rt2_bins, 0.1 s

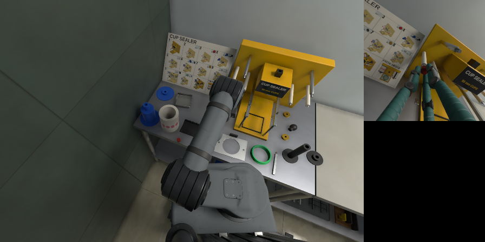R 572 -98 196, 89 -45 -8, -5 -26 96, 19. Base. Head -1 60. Camera 7 167 842, 50 -1 -87, -2 -100 0

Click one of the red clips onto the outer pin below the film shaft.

0 130 127 128 128 126 130 255 128 128 128 128 128
